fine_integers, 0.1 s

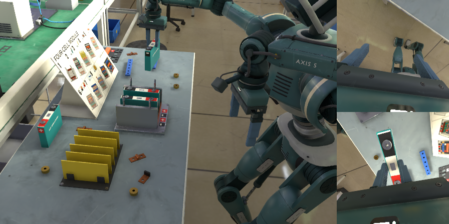R 453 -495 231, 0 1 -100, 91 -40 0, 27. L 329 256 330, 0 0 -100, 0 -100 0, 110. Base. Camera 638 881 824, -16 -81 -57, -99 17 4
45298,-49454,23119,-26288,-17135,-98,2680,32877,25574,33027,-31404,-23,-5,11000,0,0,0

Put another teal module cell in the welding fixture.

46255,-46561,28419,-24261,-19891,-91,41,32835,25657,32993,-31420,-26,-13,11000,-3,-11,1
